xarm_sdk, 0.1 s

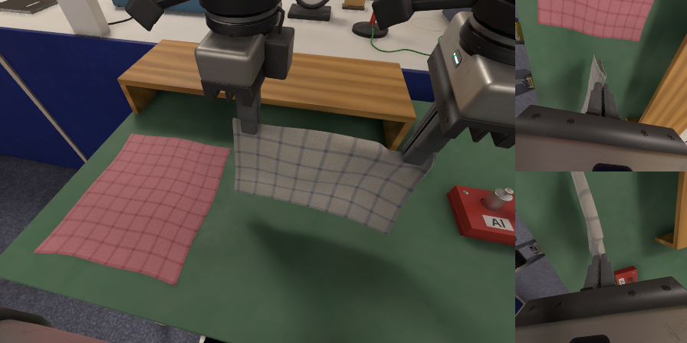R 336 -131 196, 8 1 -100, 99 -10 8, 2. L 355 68 194, 9 -2 -100, 99 -10 9, 2. Base. Head 11 51. Camera 115 14 391, 62 12 -77, 18 -98 0
right.set_servo_cartesian([335.9, -130.7, 196.3, 175.5, -0.8, 84.4])
right.set_gripper_position(17)
left.set_servo_cartesian([355.1, 67.6, 194.3, 175.0, 0.5, 84.0])
left.set_gripper_position(17)
base.move(0.0, 0.0, 0.0)
head.move(10.5, 50.6)

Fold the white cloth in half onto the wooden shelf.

right.set_servo_cartesian([367.1, -136.8, 240.1, 168.3, -1.2, 85.5])
right.set_gripper_position(1)
left.set_servo_cartesian([383.4, 61.3, 239.0, 167.9, 1.6, 84.4])
left.set_gripper_position(2)
base.move(-0.2, -0.1, 0.0)
